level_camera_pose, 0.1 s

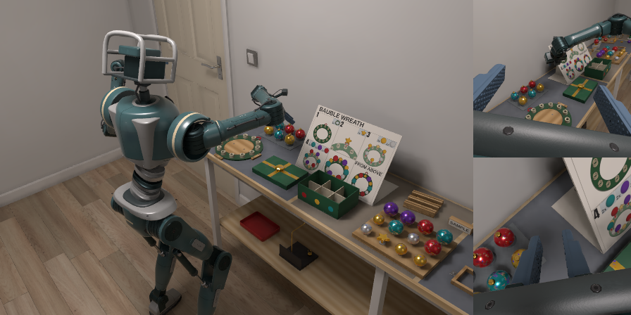R 199 902 1756, 69 72 9, 12 0 -99, 26. L -381 661 1852, 98 7 -19, -20 32 -93, 110. Base. Camera 1915, -3 53 85, 100 6 0
R550726689569572509512500401026 L405665713598507481480532407110 B500500500

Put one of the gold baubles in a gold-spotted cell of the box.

B513530485
